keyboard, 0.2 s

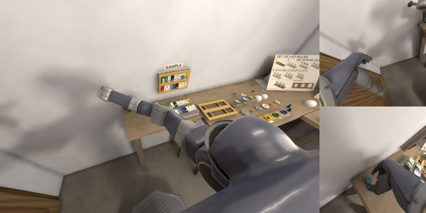R -224 546 548, -9 99 8, 65 0 76, 18, tips 15 24 125, 16 70 125, 6 44 74, -10 40 67, -22 40 60. L -466 273 29, 0 100 0, 57 0 -82, 96, tips 15 12 123, 21 -106 124, 4 -106 125, -13 -107 122, -28 -104 102. Base. Head -35 45. Camera 587, 0 70 71, 100 0 0

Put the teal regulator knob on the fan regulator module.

R> d1
